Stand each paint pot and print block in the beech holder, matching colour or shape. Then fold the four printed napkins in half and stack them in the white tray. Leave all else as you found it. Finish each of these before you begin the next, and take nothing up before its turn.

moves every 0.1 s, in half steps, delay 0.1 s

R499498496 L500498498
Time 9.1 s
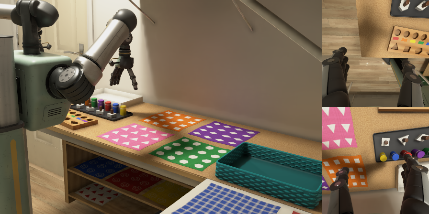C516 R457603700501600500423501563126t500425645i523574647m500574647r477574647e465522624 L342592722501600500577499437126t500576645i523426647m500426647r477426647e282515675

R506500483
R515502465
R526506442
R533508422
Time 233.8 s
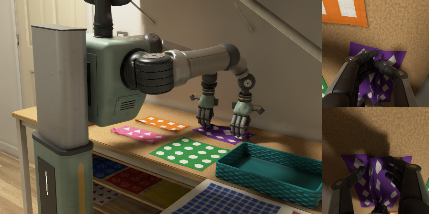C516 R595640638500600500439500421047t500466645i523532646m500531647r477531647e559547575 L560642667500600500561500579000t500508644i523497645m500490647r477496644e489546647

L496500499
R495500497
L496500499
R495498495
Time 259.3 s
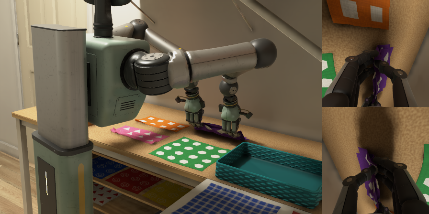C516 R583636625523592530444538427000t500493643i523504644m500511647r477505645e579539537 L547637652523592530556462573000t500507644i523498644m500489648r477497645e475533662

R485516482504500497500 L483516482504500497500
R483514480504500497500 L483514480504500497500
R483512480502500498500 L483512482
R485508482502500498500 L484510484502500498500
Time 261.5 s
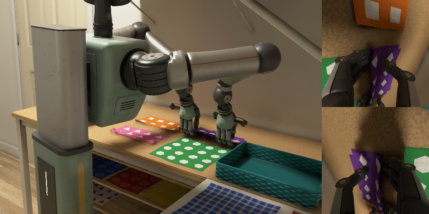C516 R578641617525591532444541428029t500476645i523522647m500522647r477522647e581541531 L542642645524591532556460572029t500524645i523478647m500477647r477478646e477536661

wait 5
R493496495497500505500 L495498495496500503500
R488496490491500507500 L490496489491500505500
R486496484485500510500 L486496484485500510500
R481496482484500512500 L481496481484500512500
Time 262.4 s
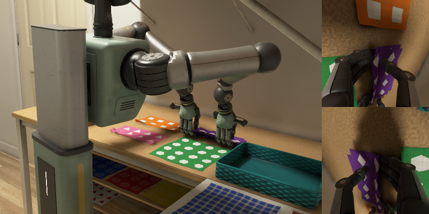C516 R577641616523593529443537426029t500476645i523522647m500522647r477522647e581541532 L541642644522593529557463573029t500524645i523478647m500477647r477478646e476536661

R483494480482500515500 L481496481484500514500
R483492480482500515500 L483494482482500515500
R486482484484500512500 L488484484482500513500
R488472490484500512500 L488472488484498512500
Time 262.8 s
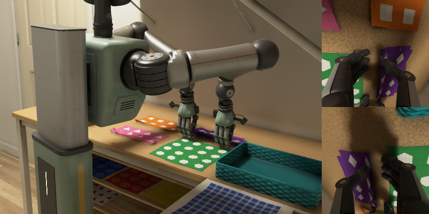C516 R573640612513598517440521422029t500476645i523522647m500522647r477522647e580539534 L538641639513598517560479577029t500524645i523478647m500477647r477478646e475536663

R491464493487500510500e490476518 L491464493487500510500
R495462493489500508500e492474513 L493462495491500507500e494478499
R495460493493500505500 L493460495493500507500
R495460495495500505500 L493460495495500505500
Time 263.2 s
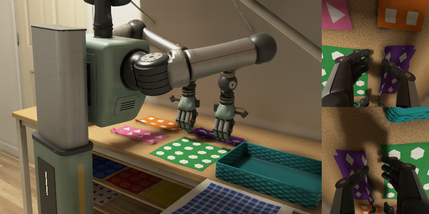C516 R572634609505600507439509421029t500476645i523522647m500522647r477522647e578534537 L536635637505600507561491579029t500524645i523478647m500477647r477478646e473533664

R497462492495500505500 L491462495495500505500
R497462492495500505500 L491462495495500505500
R495464495494500503500 L493464497496500503500e495472493
R495468495496500503500e489472508 L493468497496500503500e494464489
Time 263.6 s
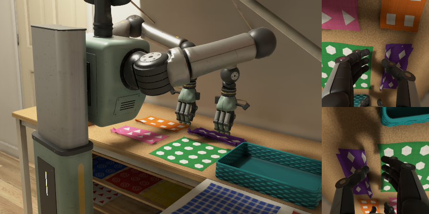C516 R571625608502600503439503421029t500476645i523522647m500522647r477522647e577530536 L535626636502600502561497579029t500524645i523478647m500477647r477478646e471528664

R495474497496500503500e489470506 L493476497e497474490
R497482496e491480505 L494484499498500502500e499488494
R498492498e495490505 L496492499
hold
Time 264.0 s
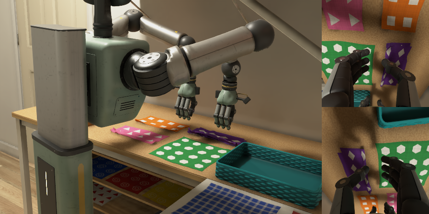C516 R571620607500600500439500421029t500476645i523522647m500522647r477522647e575524536 L534621635500600500561500579029t500524645i523478647m500477647r477478646e470522662

R498498498
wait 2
L498498500
R496498499t500498500i500502500m500502500r500502500 L496498499t500502500i500498500m500498500r500498500
R490502485t500495500i500505500m500505500r500505500 L490502485t500505500i500494500m500495500r500495500
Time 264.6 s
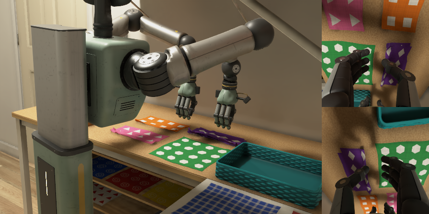C516 R571620607500600500439500421029t500476645i523522647m500522647r477522647e575524536 L534621635500600500561500579029t500524645i523478647m500477647r477478646e470522662

R480504471t500492500i500508500m500508500r500508500 L482504470t500508500i500492500m500493500r500492500
R469506456 L471508452r500494500
R462510445t500496500 L463510443t500504500
R459512439 L461512437
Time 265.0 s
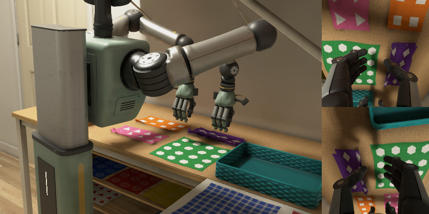C516 R567621601500600500439500421042t500470645i523529647m500529647r477529647e576524532 L530622629500600500561500579041t500530645i523471647m500471647r477471647e470523662

R459512439 L463512439
R459516441e507506463 L463516439
R462522447 L464524445
R468538458 L469540456
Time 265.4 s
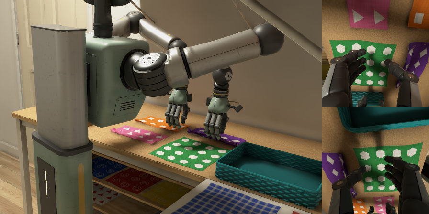C516 R559625588500600500439501421045t500468645i523530647m500531647r477531647e578526522 L523625615500600500561500579044t500532645i523470647m500470647r477470647e472525661

R476556471 L475556469
R486560484 L484560484e518534495
R491556491 L491556493
R493542495 L495542497
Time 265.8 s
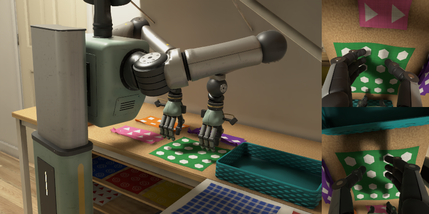C516 R554636581500600500439500421045t500468645i523530647m500531647r477531647e580532520 L518636608499600500561500579044t500532645i523470647m500470647r477470647e477532659

R495528497 L498526498
R498512500 L496512501
L496502501500500498500
hold
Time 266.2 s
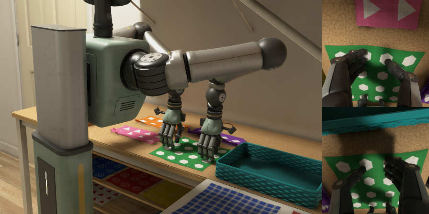C516 R553643580500600500439500421045t500468645i523530647m500531647r477531647e581537521 L517643608499600500561500579044t500532645i523470647m500470647r477470647e479536659

L498498500
hold
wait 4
R498498502
hold
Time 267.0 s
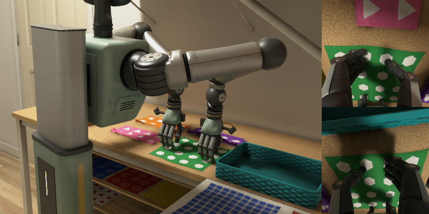C516 R553643580500600500439500421045t500468645i523530647m500531647r477531647e581536521 L517643608500600500561500579044t500532645i523470647m500470647r477470647e478536659

hold
R496498501
hold
L498500500
R498502500 L498502500
R498504500 L498504500
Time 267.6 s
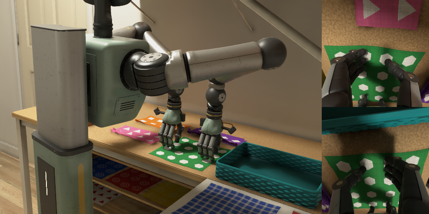C516 R553642580500600500439500421045t500468645i523530647m500531647r477531647e581536522 L517643608500600500561500579044t500532645i523470647m500470647r477470647e478536659

R498504498 L498504500
R498502498 L498504498
R498502500
R498502500 L498502500
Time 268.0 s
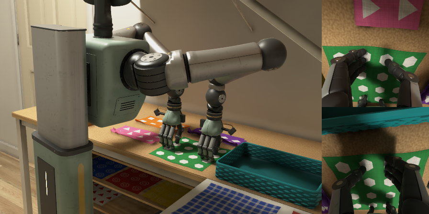C516 R553644580500600500439500421045t500468645i523530647m500531647r477531647e581537522 L517644608500600500561500579044t500532645i523470647m500470647r477470647e479537659

Lm500499500
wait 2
Rt500503500i500496500m500496500r500496500 Lt500497500i500503500m500503500r500503500
Rt500507500i500493500m500493500r500493500 Lt500493500i500507500m500507500r500507500
Rt500510500i500490500m500490500r500490500 Lt500490500i500510500m500510500r500510500
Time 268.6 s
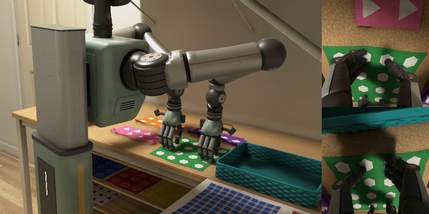C516 R553644580500600500439500421044t500468645i523530647m500530647r477530647e581537522 L517645608500600500561500579043t500531645i523470646m500471647r477470646e479537659

Rt500512500i500488500m500489500r500489500 Lt500489500i500512500m500512500r500511500
Rt500503499i500497499m500498499r500498499 Lt500495499i500503499m500503499r500502499
Rt500508498i500493499m500496499r500496499 Lt500491497i500506498m500505498r500505498
Rt500513496i500491498m500493498r500494498 Lt500487495i500508498m500507498r500507498
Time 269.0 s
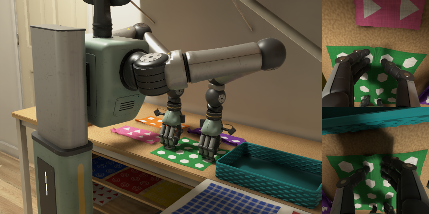C516 R553644580500600500439500421025t500478645i523524647m500520647r477520647e581537522 L517644608500600500561500579024t500522645i523478647m500480647r477480646e479537659

Rt500513496i500490498r500493498 Lt500488496
Ri500491498
Rt500506498i500493498m500496499r500496499 Lt500495499i500504500m500503500r500504500
Ri500495499r500496500 Lt500508504i500497502m500497502r500497502
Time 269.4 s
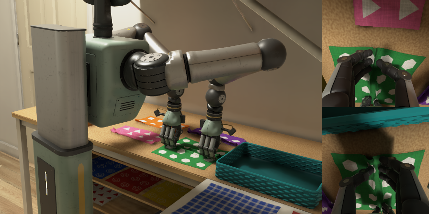C516 R553644580500600500439500421007t500489641i523517645m500514645r477514644e581537522 L518645608500600500561500579006t500510641i523485645m500486645r477486645e479537659

Rt500502500i500497500r500498500 Li500498502r500497502
Rt500499502i500499501m500499501r500499501 Li500497502r500496502
Rt500497502i500501501m500500501r500501501
Rt500496502 L498498500i500497501m500498501
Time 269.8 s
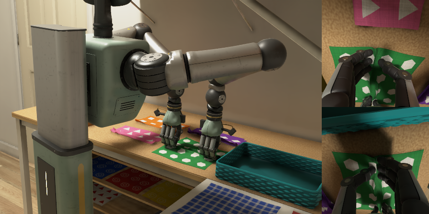C516 R553644580500600500439500421003t500491641i523513645m500512645r477512645e581537522 L518645608500600500561500579014t500516644i523485646m500485646r477485646e479537659

Rr500500501 Lm500498501
Rt500497502i500501501m500501501 Li500497501m500499500
Rr500501501
Rt500498501
Rt500497501i500502501m500502501r500502501 Lt500503500i500494500m500497500r500496500
Rt500490501i500509501m500509501r500509501 L496502499t500507500i500490500m500494500r500491500
R498502500t500481501i500518501m500519501r500519501 L496504499t500510500i500486500m500491500r500487500
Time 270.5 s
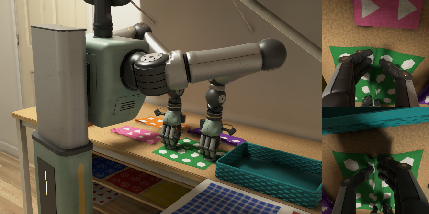C516 R553644580500600500439500421008t500487644i523513646m500512646r477512646e581537522 L518644608500600500561500579018t500518645i523483647m500483647r477483647e479537659

Rt500478501i500519501m500519501r500522501 Lt500511500i500482500m500487500r500483499
Rt500479500i500519500m500520500r500520500 Lt500512500i500480500m500484500r500480499
Rt500483500i500516500m500517500r500516500 Li500482500m500485500r500483499
Rt500487500i500513500m500514500r500513500 Lt500508500i500486500m500487500r500489500
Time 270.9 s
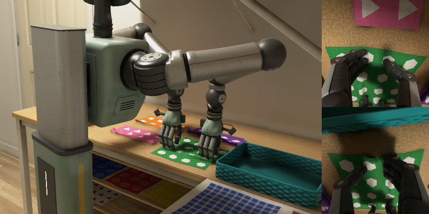C516 R554644581500600500439500421043t500468645i523530646m500529647r477530647e581537522 L518645608500600500561500579038t500528644i523469646m500473646r477467646e479537659

Rt500491500i500509500m500510500r500509500 Lt500507501r500501501
Rm500506500r500506500 Lt500503500i500491500r500499501
Rt500506499i500497500m500497500r500497500 Lt500495500i500502501m500503501r500503501
Rt500514499i500492500m500492500r500492500 Lt500489498i500509500m500508500r500505500
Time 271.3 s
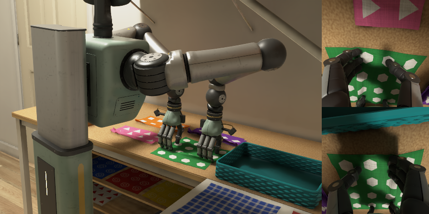C516 R554644581500600500439500421066t500456645i523540646m500540646r477540646e581537522 L517645608500600500561500579055t500534645i523457646m500462646r477459646e479537659

Rt500518498i500491500m500490500r500490500 Lt500486497i500512500m500511500r500507500
Ri500492500 L500502502i500510500r500507500
Ri500493500m500492500r500492500 Lt500509502i500505501m500501501
Rt500494501i500499500m500499500r500499500 Li500503501r500505501
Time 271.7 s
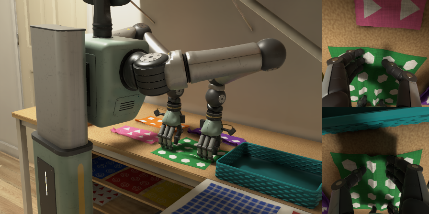C516 R553644580500600500439500421045t500471643i523533646m500533646r477533646e581537522 L517645607500600500561500579037t500523642i523465646m500468646r477464646e479537659

Rt500490502i500504501m500504500r500504500
Rt500490502i500505501r500506501 Li500503500
Ri500505501m500505501 Li500504500m500498500r500503500
Rt500495501r500504501 Lt500502500r500504500
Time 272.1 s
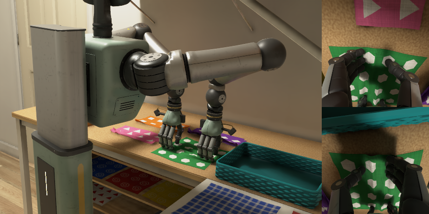C516 R553644580500600500439500421050t500467644i523534646m500534646r477534646e581537522 L517645608499600500561501579048t500533645i523465647m500468647r477466647e479537659

Rt500496500m500501500r500504500 Lt500502500
Rt500496500i500504500r500504500 Lt500502500i500504500
Rr500504500
hold
Lm500501500r500504499
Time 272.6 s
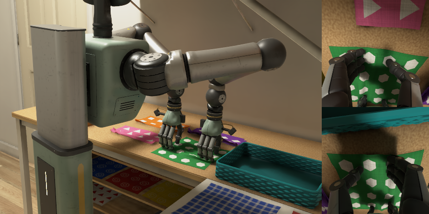C516 R554644581500600500439500421056t500462645i523536646m500536646r477536646e581537522 L517645607499600499561501579051t500535645i523466647m500466647r477466647e479537659

Lt500501500
Ri500504501 L501502504
Rt500499500 L501500504r500501500
L499496504i500505499r500498500
Rt500500501i500503501 L498492502
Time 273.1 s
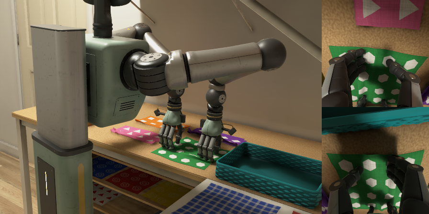C516 R554644581500600500439500421057t500461645i523536646m500536646r477536646e581537522 L518644608499600500561500579051t500535645i523467647m500467647r477470646e479537659

L500490502t500499500i500501500
L503492504i500498500r500498500
Rr500501500 L503498506i500497500
L503502506
